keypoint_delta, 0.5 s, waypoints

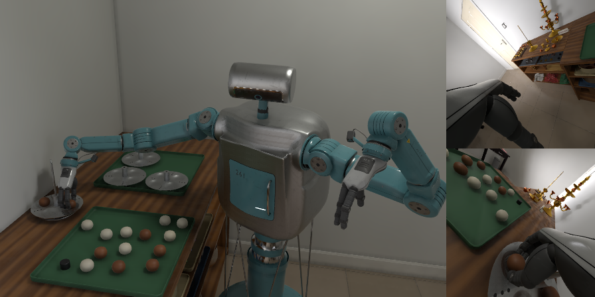R -570 798 1356, 0 100 0, -9 0 -100, 34, tips 16 22 124, 21 72 125, 4 71 125. L 314 496 827, 0 100 0, 65 0 76, 96, tips 15 12 123, 21 -106 124, 4 -106 125. Base. Camera 841, 1 38 92, 100 -2 0

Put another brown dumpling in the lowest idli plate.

R518459476503500509497500490t500495500i500504500m500506500 L500500500 B500500500
